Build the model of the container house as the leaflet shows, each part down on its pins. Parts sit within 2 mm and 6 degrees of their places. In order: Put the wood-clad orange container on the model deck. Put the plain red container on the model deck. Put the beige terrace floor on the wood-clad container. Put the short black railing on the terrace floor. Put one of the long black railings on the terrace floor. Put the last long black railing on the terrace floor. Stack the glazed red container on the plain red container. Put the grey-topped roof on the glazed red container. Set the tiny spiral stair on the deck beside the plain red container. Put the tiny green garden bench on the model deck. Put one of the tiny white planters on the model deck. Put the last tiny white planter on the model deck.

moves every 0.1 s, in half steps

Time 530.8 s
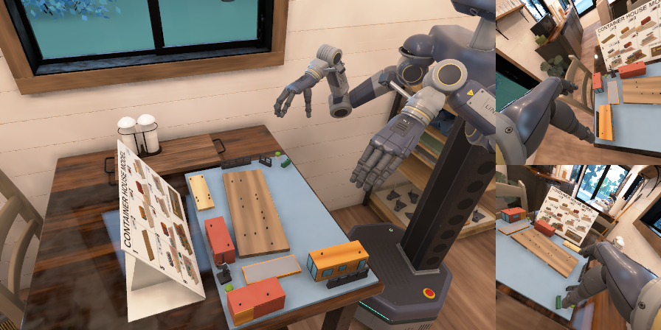C537 R543634500489594469411477461096t515488623i521606624m504606625r487607622l472604602e601655562 L570611392484599501573511567096t515512623i521394624m504394625r487393622l472396602e652594361

R501498501 L501498501
R501494501 L501494501
R501484501e500486500 L503486503e497486500
R501472501e503474500 L503472503e500472500
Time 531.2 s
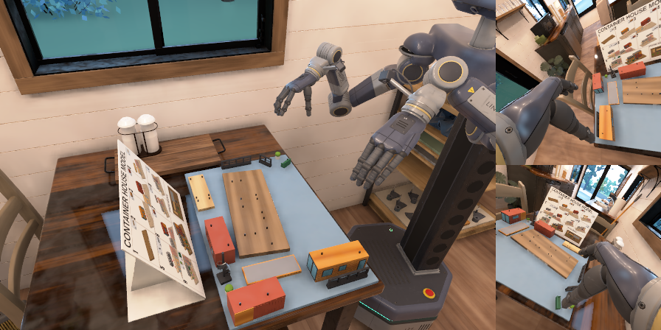C537 R543632500489594469411477461096t515488623i521606624m504606625r487607622l472604602e601654562 L570609392484599501573511567096t515512623i521394624m504394625r487393622l472396602e652593361

R504460501e501462499 L503458500e500460500
R504450501e497454500 L503450500e497456500
R501444501e494448500 L503444503e496452502
R501450501e496452499 L503448503e496452502
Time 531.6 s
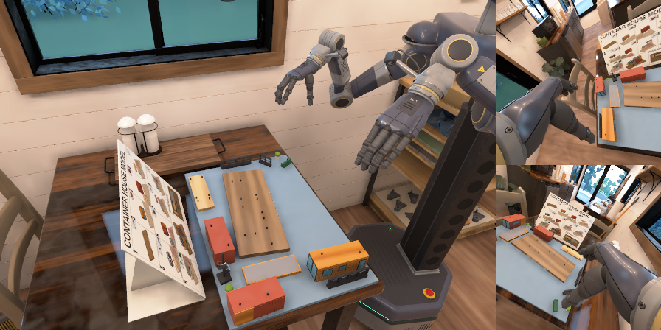C537 R543621500489594469411477461096t515488623i521606624m504606625r487607622l472604602e600644562 L570598392484599501573511567096t515512623i521394624m504394625r487393622l472396602e652583361

R501456501e500458500 L501454501e497456500
R501458501e501460501 L501458501e497458500
R503456503e500458500 L501456501e497458500
R504458501e500460500 L503458503e497458500
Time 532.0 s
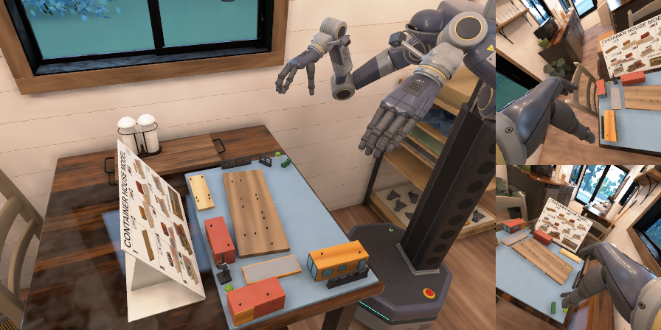C537 R543611501489594469411477461096t515488623i521606624m504606625r487607622l472604602e600634562 L570588392484599501573511567096t515512623i521394624m504394625r487393622l472396602e652574361

R503458500e500460500 L503458503e497460500
R501460501e500460500 L501458501e497460500
R501460501e500460500 L501460501e497460500
R501460501e501462499 L503460503e500460500
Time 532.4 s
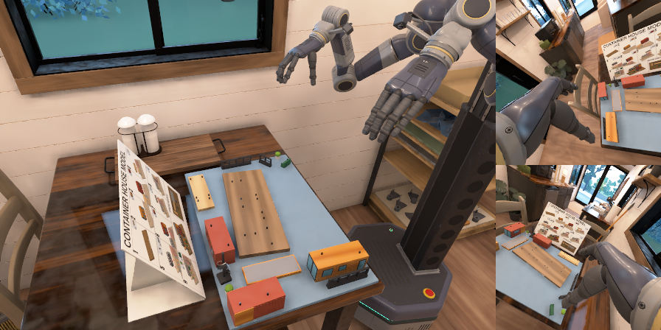C537 R543603500489594469411477461096t515488623i521606624m504606625r487607622l472604602e600625562 L570580392484599501573511567096t515512623i521394624m504394625r487393622l472396602e651565361

R503466503e506466500 L504466501e500464500
R503478503e508476500 L503476500e501472499
hold
hold
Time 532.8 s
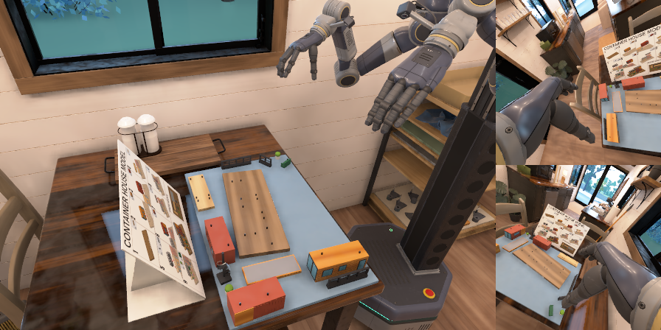C537 R543599500489594469411477461096t515488623i521606624m504606625r487607622l472604602e601620562 L570576392484599501573511567096t515512623i521394624m504394625r487393622l472396602e652559361

hold
hold
hold
hold
Le482524499
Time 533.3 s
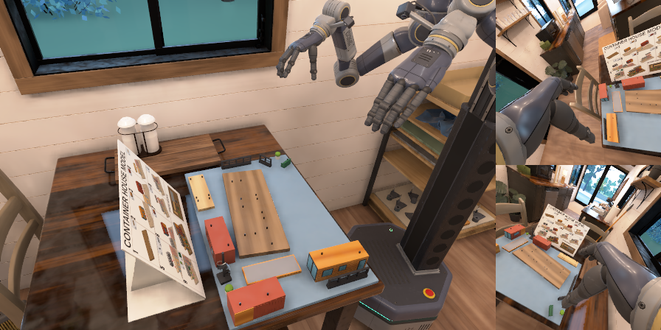C537 R543599500489594469411477461096t515488623i521606624m504606625r487607622l472604602e601620562 L570576392484599501573511567096t515512623i521394624m504394625r487393622l472396602e652559361

Le462546503
Le458554504
Le470536505
hold
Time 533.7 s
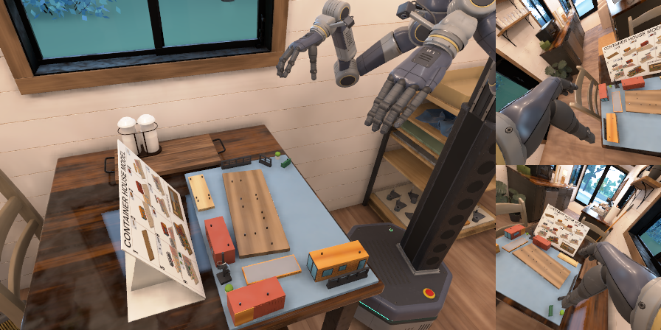C537 R543599500489594469411477461096t515488623i521606624m504606625r487607622l472604602e601620562 L570576391484599501573511567096t515512623i521394624m504394625r487393622l472396602e645569361

hold
hold
L503498503
hold
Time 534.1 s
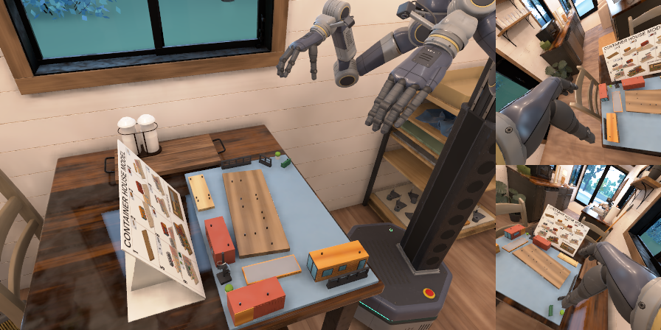C537 R543599500489594469411477461096t515488623i521606624m504606625r487607622l472604602e601620562 L570576392484599501573511567096t515512623i521394624m504394625r487393622l472396602e645569361

B502499502
B508496509
B518492520
B528487531
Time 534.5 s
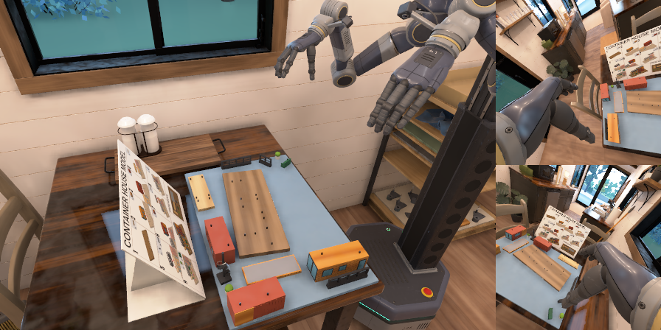C537 R540598498490594469412477459096t515488623i521606624m504606625r487607622l472604602e595620561 L570575390484599501571511570096t515512623i521394624m504394625r487393622l472396602e645569362

B536483540
B543480547
B549479553
B552478557
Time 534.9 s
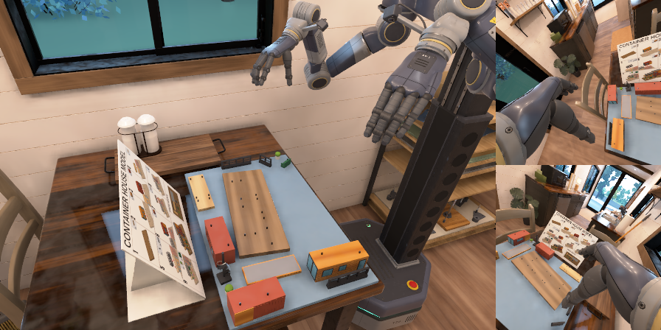C537 R520599484495594467419477447096t515488623i521606624m504606625r487607622l472604602e566620554 L565576382484599498561511579096t515512623i521394624m504394625r487393622l472396602e643569364

B553477559
B553477558
B551479556
B546480551
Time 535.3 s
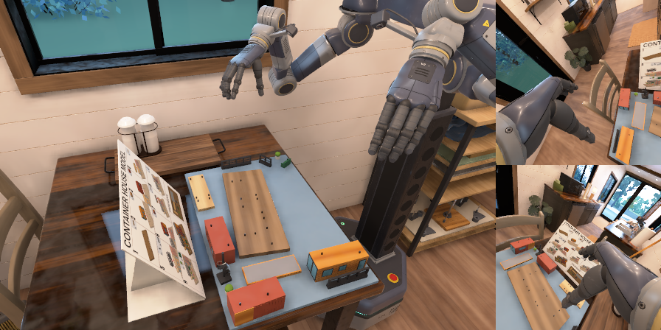C537 R498599463501594467429477433096t515488623i521606624m504606625r487607622l472604602e532620540 L561576370485599495546511588096t515512623i521394624m504394625r487393622l472396602e642569366

B540482544
R507496501 B532485536
B523490526
B513494515
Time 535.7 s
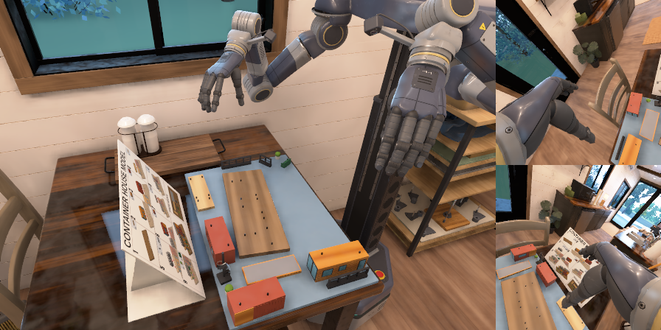C537 R487599447505594467437477425096t515488623i521606624m504606625r487607622l472604602e511620528 L559576362486599494535511593096t515512623i521394624m504394625r487393622l472396602e641569368

hold
hold
hold
hold
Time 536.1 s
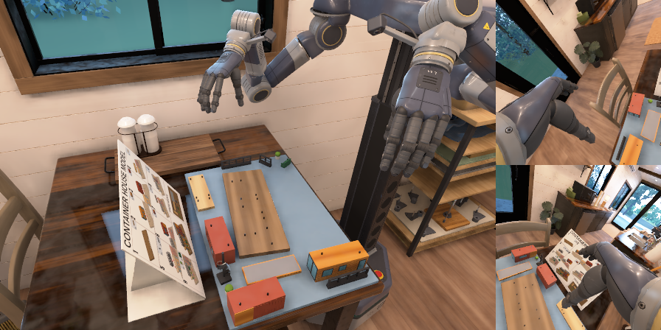C537 R488598446504594467438477425096t515488623i521606624m504606625r487607622l472604602e510620527 L561575361485599494535511593096t515512623i521394624m504394625r487393622l472396602e641569368

hold
hold
hold
hold
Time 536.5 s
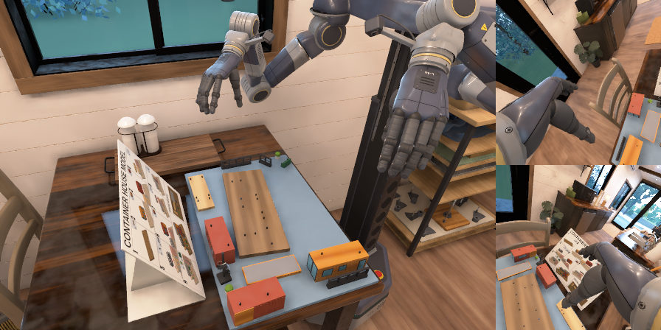C537 R486599446505594468438477425096t515488623i521606624m504606625r487607622l472604602e510620527 L560576361486599494535511593096t515512623i521394624m504394625r487393622l472396602e640569368

hold
hold
hold
Lr500504501
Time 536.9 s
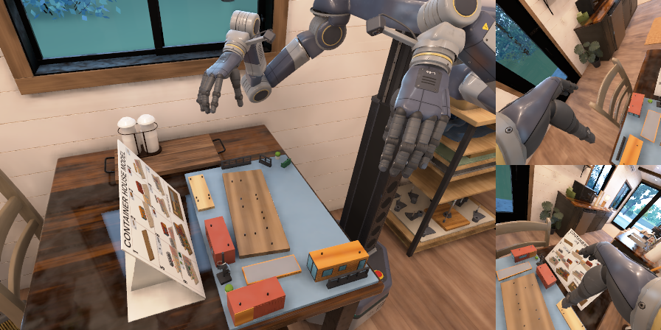C537 R487599446504594467438477425096t515488623i521606624m504606625r487607622l472604602e510620527 L560576361486599494535511593096t515512623i521394624m504394625r487393622l472396602e641569368

Li501500500m501500500r500524499l501512505
Li502500500m502500500r501558481l504543504
Li502500500r502560455l507563481
Lr503539450l506550456
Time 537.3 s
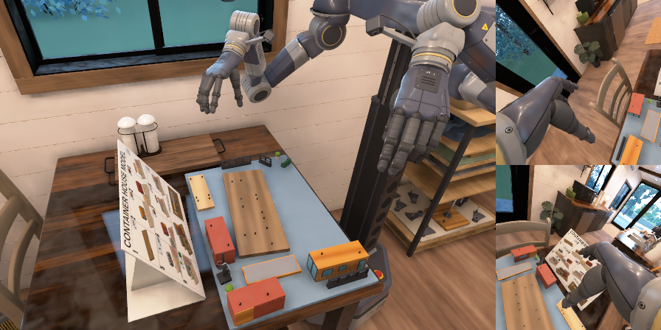C537 R487599446505594467438477425096t515488623i521606624m504606625r487607622l472604602e510620527 L560576361486599494535511593096t515512623i523395624m506394625r488449603l476439605e640569368

Ll503523457
Li501500500l500502475
Lr500500496l500500494
L502504504t500495501i500509501m500506500r500499496l500499496
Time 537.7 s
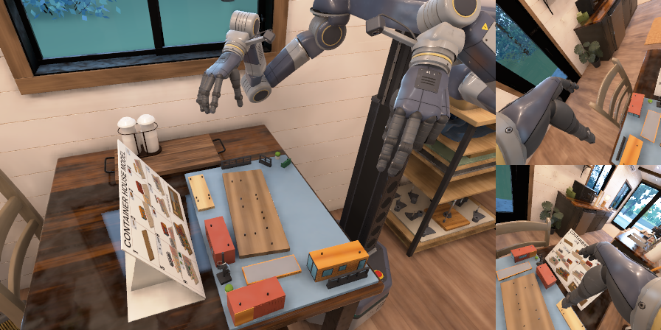C537 R487599446505594467438477425096t515488623i521606624m504606625r487607622l472604602e510620527 L560576361486599494535511593096t515512623i524395624m506394625r490461570l478462562e640569368

L503516508500502500500t500488501i500515501m500512500e513496504
L505534513499506501500i500514500m500512500e534500507
L509552519496516502500t500487500i500504500m500512500e541528508
L512566522490528502500t500494500i500504500m500505500e546558515
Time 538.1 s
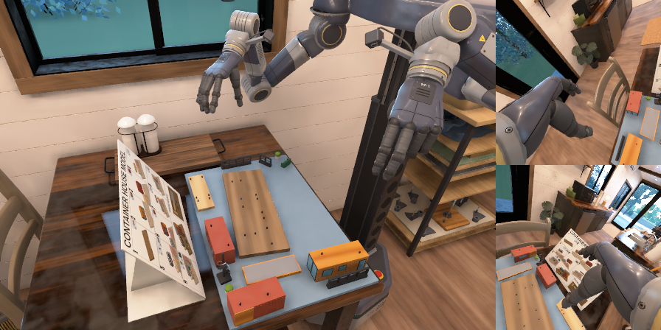C537 R487599446505594467438477425096t515488623i521606624m504606625r487607622l472604602e510620527 L561583363485599493540513591076t515499624i524410625m506407625r490460566l478461559e647571369

L512568522486540503500t500495500m500505500e556582525
L509562522480546504500t500495500i500505500m500501500r500500499e555600535
L509558522477548504500t500498500i500501500
L509554522476550502500m500501500
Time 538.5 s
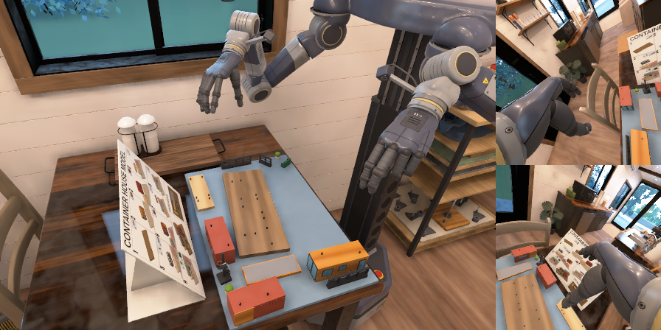C537 R487599446505594467438477425096t515488623i521606624m504606625r487607622l472604602e510620527 L562597367480597485567525570066t515493624i524413625m506411625r490460566l478461559e659591377

L508550521476548500500
L508550521476548497500
L506552520476548494500e547540555
L508554518477548492500e542522549
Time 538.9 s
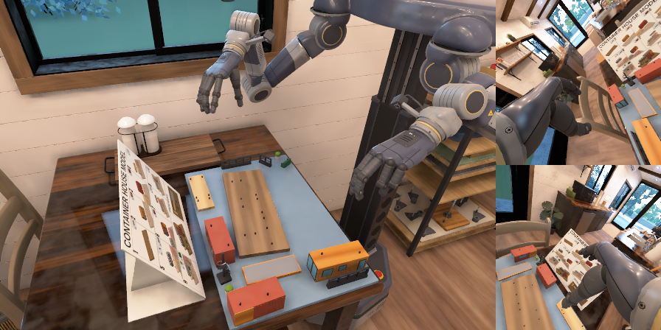C537 R487599446505594467438477425096t515488623i521606624m504606625r487607622l472604602e510620527 L563609371475594476587532536066t515494624i524413625m506412625r490460566l478461559e670604390

L508554518478550491500
L508554518480550489500
L508554518482550487500
L509554517485550486500
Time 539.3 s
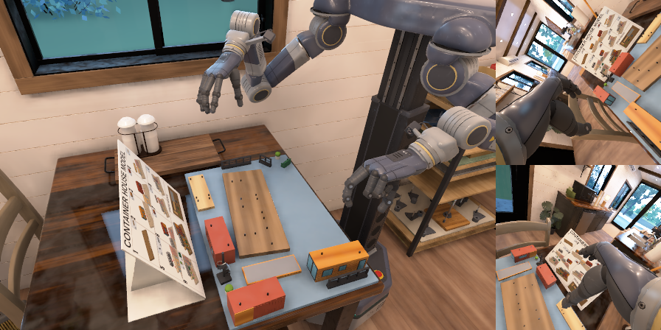C537 R487599446505594467438477425096t515488623i521606624m504606625r487607622l472604602e510620527 L565621375473592472596527496066t515494624i524413625m506412625r490460566l478461559e676605398

L509554517488550486500
L509554517490552488500
L508556518491554489500
L506556517491554489500e482502481
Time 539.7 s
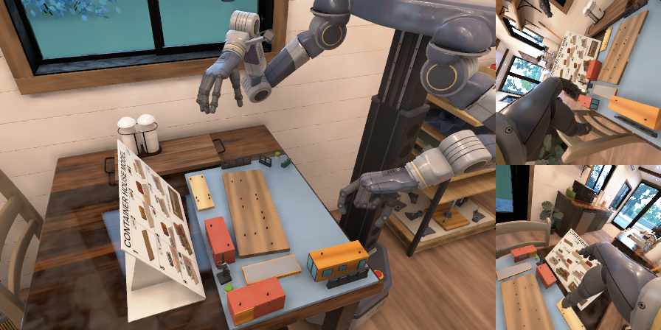C537 R487599446505594467438477425096t515488623i521606624m504606625r487607622l472604602e510620527 L566634378472593476589516458066t515494624i524413625m506412625r490460566l478461559e676605397

L508556515493554490500e478502477
L508556515493554493500e474508478
L508554515493554496500e471514481
L509556517491554498500e471512481
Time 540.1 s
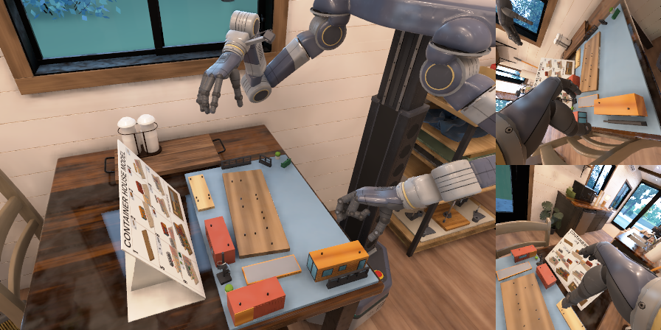C537 R487599446505594467438477425096t515488623i521606624m504606625r487607622l472604602e510620527 L567646382469594484565509425066t515494624i524413625m506412625r490460566l478461559e670606393

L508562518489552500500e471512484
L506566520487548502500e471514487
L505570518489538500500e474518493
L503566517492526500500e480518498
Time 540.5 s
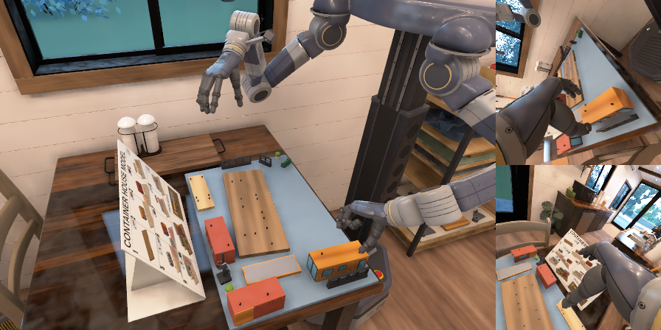C537 R487599446505594467438477425096t515488623i521606624m504606625r487607622l472604602e510620527 L568661386463592488535502406066t515494624i524413625m506412625r490460566l478461559e665610390

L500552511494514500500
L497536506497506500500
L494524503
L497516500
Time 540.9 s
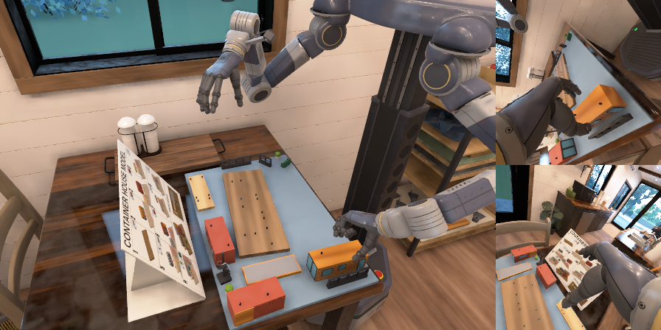C537 R487599446504594467438477425096t515488623i521606624m504606625r487607622l472604602e510620527 L568670387462592489528500404066t515494624i524413625m506412625r490460566l478461559e662613391

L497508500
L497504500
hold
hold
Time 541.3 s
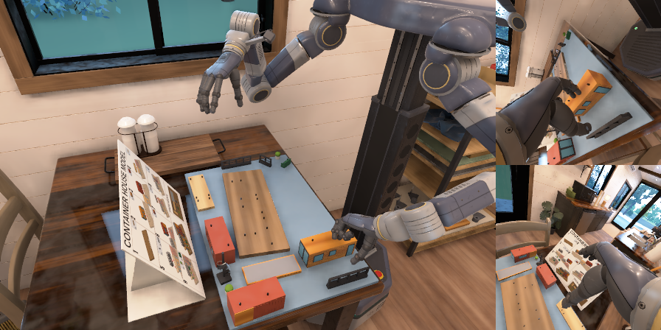C537 R487599446505594467438477425096t515488623i521606624m504606625r487607622l472604602e510620527 L567672387463592489528500404066t515494624i524413625m506412625r490460566l478461559e662614391

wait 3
L502498504
hold
hold
L502488504t500502500i500499500m500499500
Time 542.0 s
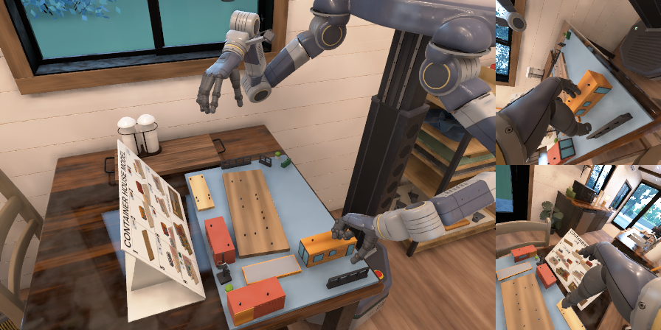C537 R487599446505594467438477425096t515488623i521606624m504606625r487607622l472604602e510620527 L567672387463592489528500404066t515494624i524413625m506412625r490460566l478461559e662614391

L502478507t500510500i500490500m500491500
L501472514500498500500t500510500
L498474526
L493482546500496500500e507498504
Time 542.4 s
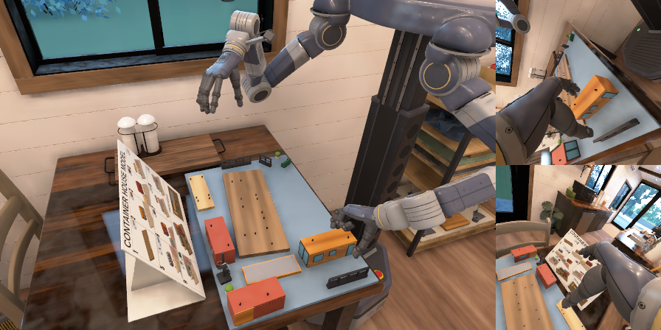C537 R487599446505594467438477425096t515488623i521606624m504606625r487607622l472604602e510620527 L567666391463592488530500405085t515503624i524403625m506403625r490460566l478461559e663612391

L490494561500494500500t500501500e506504508
L489504550e502508507
L493510529500498500500
L495512512
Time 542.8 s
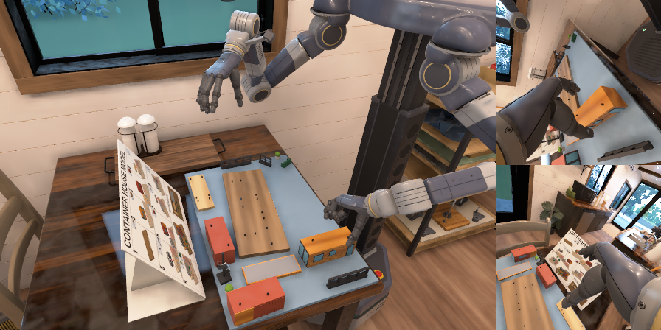C537 R487599446505594467438477425096t515488623i521606624m504606625r487607622l472604602e510620527 L564668400463592487532500405086t515504624i524403625m506403625r490460566l478461559e664614392

L496514504
L494516500
L494516500
L494510500
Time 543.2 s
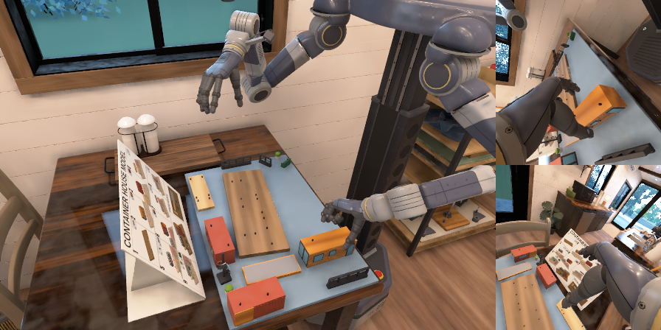C537 R487599446505594467438477425096t515488623i521606624m504606625r487607622l472604602e510620527 L563671399463592488532500405086t515504624i524403625m506403625r490460566l478461559e662615393

L497506500
hold
hold
hold
L496512499t500491500i500508500m500508500
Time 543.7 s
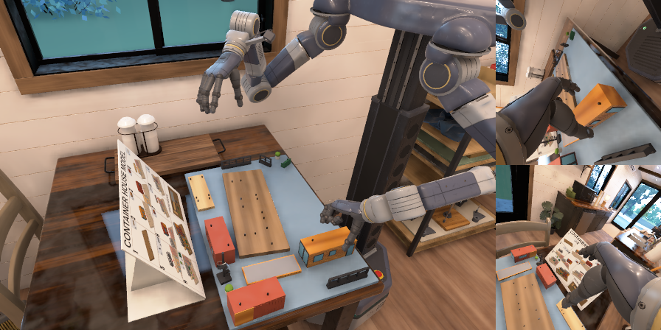C537 R487599446505594467438477425096t515488623i521606624m504606625r487607622l472604602e510620527 L563672399463592488532500405086t515504624i524403625m506403625r490460566l478461559e662616393

L490526496t500487500i500512500m500512500
L488530495499500501500t500488500i500511500m500512500
L490528496t500489500i500511500m500512500
L493520499t500499500i500501500m500501500
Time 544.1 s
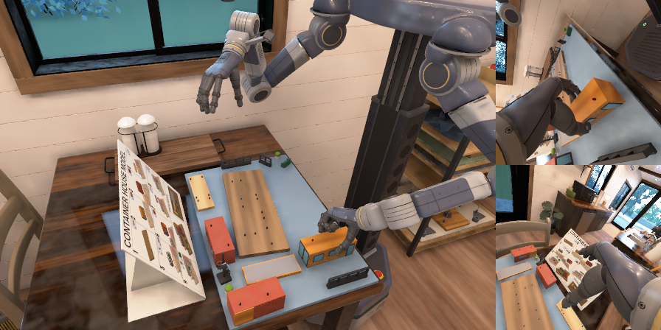C537 R487599446505594467438477425096t515488623i521606624m504606625r487607622l472604602e510620527 L560678398463592487532500405059t515491624i524416626m506417625r490460566l478461559e659619393

L496512502t500491500i500504500m500504500l501500499
L499506501t501481498i499508499m500508498r500500497l501500497
Lt502468493i499516498m500516496
Lt502469493i499516498m500515496r500500497
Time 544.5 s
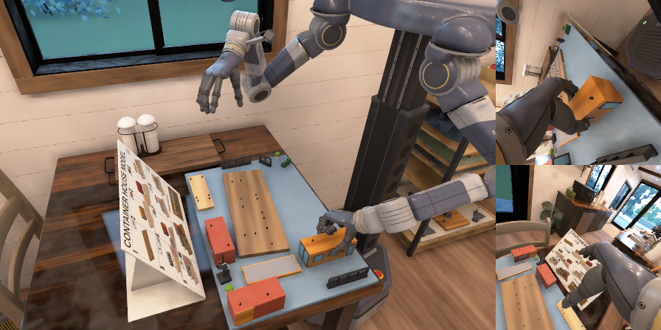C537 R487599446504594467438477425096t515488623i521606624m504606625r487607622l472604602e510620527 L559680398463592487532500405051t515485624i523419625m506419625r490460563l479461557e658619393

Lt503467492i499518498m500517496r500500497l500500498
Lt502469492i499517497l501499498
Lt502471493i499516497m500516496r500500497l501499498
Lt502474494i499514498m500514497r500500497l500499498
Lt502477496i499512499m499512498l500500498
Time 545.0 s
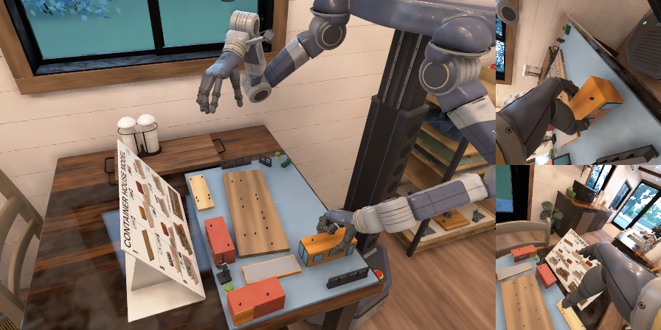C537 R487599446505594467438477425096t515488623i521606624m504606625r487607622l472604602e510620527 L559680398463592487532500405050t515485624i524420625m507420625r491460559l479460554e658619393

Lt502479496i499511499m499511498r500499498l500500498
Lt502480497i499510499m499510498l500499498
Lt502482497m500510498r499499499
Li499509499r499499499
L500498500l500499499
L500490500t501480497i499510499r500499499
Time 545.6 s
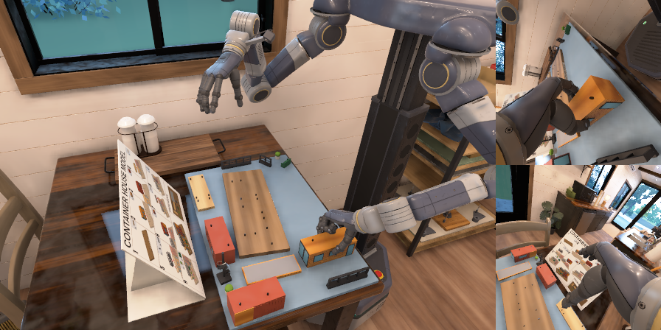C537 R487599446505594467438477425096t515488623i521606624m504606625r487607622l472604602e510620527 L559680398463592487532500405051t516486624i524420625m506420625r490459557l478459551e658619393

L501480501t501479497i499511499m500511498r500499499
L501468501t501478496r500498499
L501464501e502482486
L502472504
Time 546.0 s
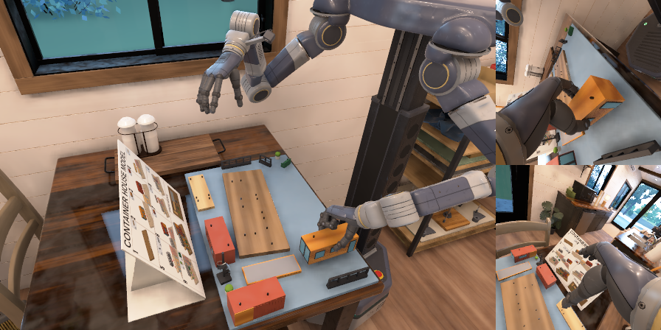C537 R487599446505594467438477425096t515488623i521606624m504606625r487607622l472604602e510620527 L559674397463592487532500405051t516486624i524420626m506420625r490457556l478458551e659617392

L502482504
hold
hold
hold
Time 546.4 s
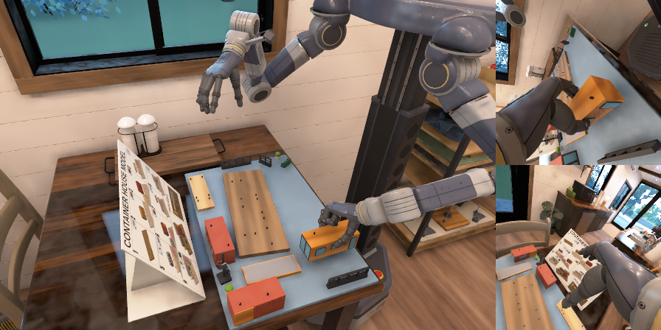C537 R487599446505594467438477425096t515488623i521606624m504606625r487607622l472604602e510620527 L559672398463592487532500405051t516486624i524420626m506420625r490457556l478458551e659616391

L499492501t500479496
L495486506500498500500
L483480512500494500500
L470478518500490500500
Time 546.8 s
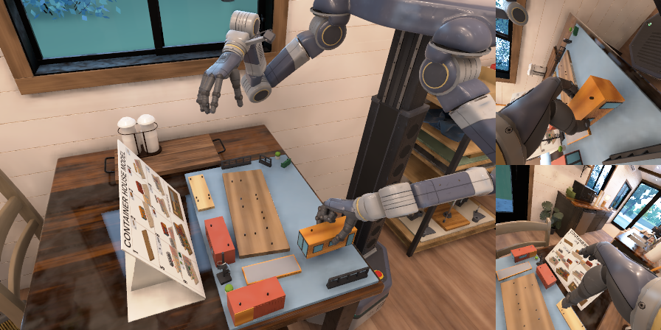C537 R487599446505594467438477425096t515488623i521606624m504606625r487607622l472604602e510620527 L557669399463592486535500406051t516486624i524420626m506420625r490457556l478458551e658616390

L457480526500480500500
L450484530500470500500
L453488530500464500500
L457492529500464500500
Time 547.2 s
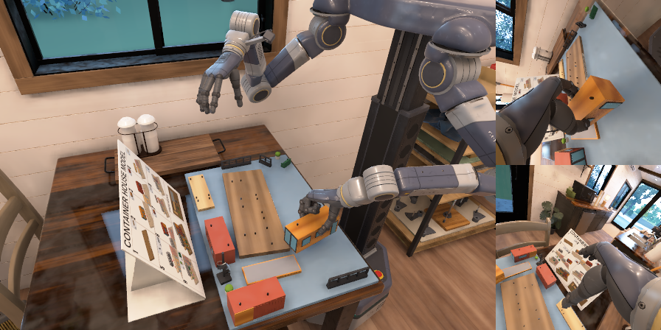C537 R487599446505594467438477425096t515488623i521606624m504606625r487607622l472604602e510620527 L546667404468592478556499417051t516486624i524420626m506420625r490457556l478458551e652618389

L459492527499464501500
L459494527499464501500
L458494524501464501500
L458494524501464501500
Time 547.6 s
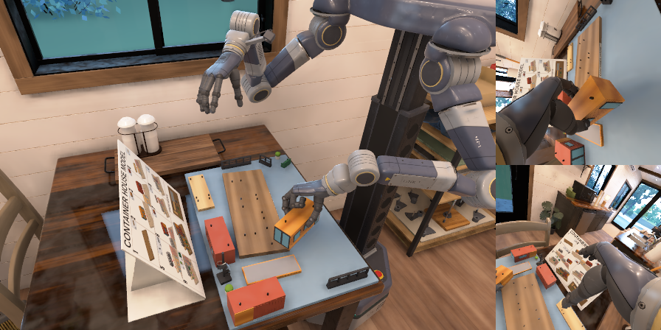C537 R487599446505594467438477425096t515488623i521606624m504606625r487607622l472604602e510620527 L537666409475592470576500435051t516486624i524420626m506420625r490457556l478458551e645626393

L458496524499464501500
L457496526499466501500
L457496523500466500500
L457498523500464500500
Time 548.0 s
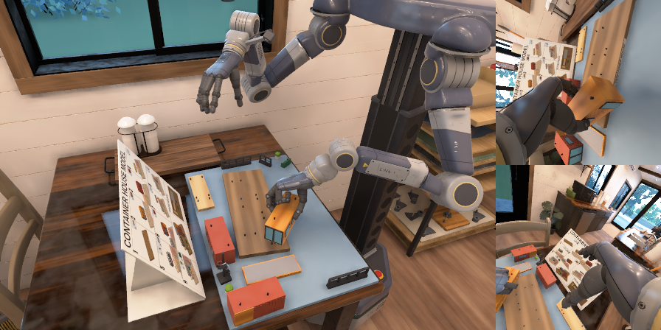C537 R487599446504594467438477425096t515488623i521606624m504606625r487607622l472604602e510620527 L527666414484592465591500457051t515486624i524420626m506420625r490457556l478458551e633635402

L457498523499464501500
L458498524499464501500
L460500523499464501500
L458500521499464501500
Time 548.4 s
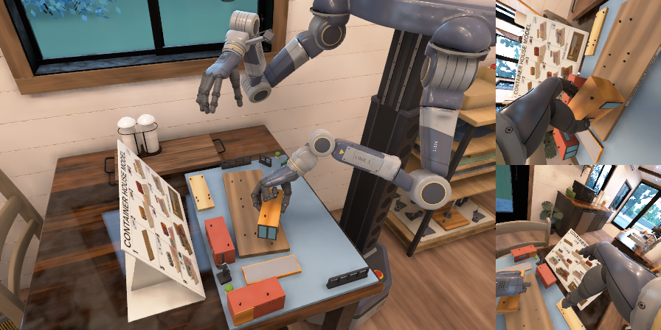C537 R487599446504594467438477425096t515488623i521606624m504606625r487607622l472604602e510620527 L518666418494592461599500484051t515486624i524420626m506420625r490457556l478458551e620639409

L456498522499464501500
L456498524500466500500
L449502529500466500500
L442506531499468501500
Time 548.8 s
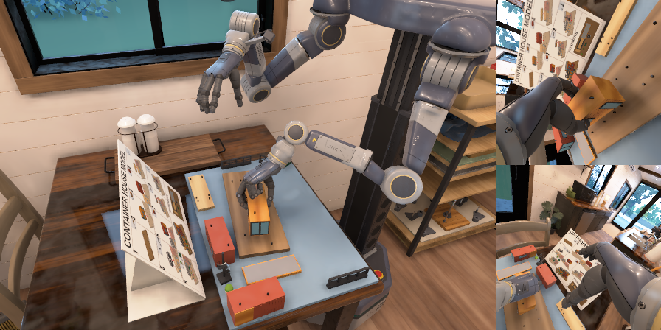C537 R487599446504594467438477425096t515488623i521606624m504606625r487607622l472604602e510620527 L507667423505592460599499511051t515486624i524420626m506420625r490457556l478458551e602636410

L452508529499478501500
L468510522
L485510510500498503500e480490501
L497508503
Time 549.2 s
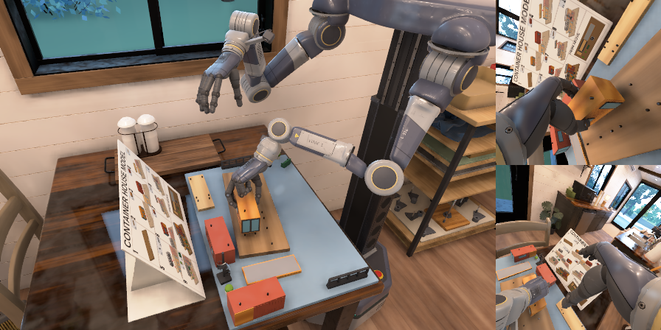C537 R486599446505594467438477425096t515488623i521606624m504606625r487607622l472604602e510620527 L501669427507592460598500518051t515486624i524420626m506420625r490457556l478458551e591632412

L503510500
L503512500
L503510500
L503506500
